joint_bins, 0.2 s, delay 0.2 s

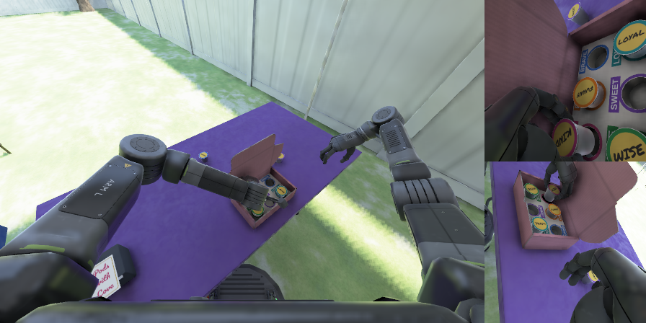R joints 57 36 -22 42 75 -102 -96, 530 -391 933, 0 0 -100, 3 100 0, 60, tips 15 9 124, 24 84 126, 6 84 125, -10 40 66, -21 39 60. L joints 78 6 -116 98 34 -81 94, 417 -22 841, 6 25 -97, -98 20 0, 38, tips 15 -20 124, 24 -73 125, 6 -74 125, -10 -42 56, -22 -42 51. Torso joints 362. Base. Head 0 49. Camera 74 -2 1451, 66 0 -76, 0 -100 0

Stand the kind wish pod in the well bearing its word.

128 128 128 127 128 129 127 161 128 128 128 128 128 128 128 128 128 128 128 128 128 128 128 126 126 124 123 126 132 130 61 128 128 128 128 128 128 128 128 128 128 128 128 128 128 128 130 128 128 128 128 128
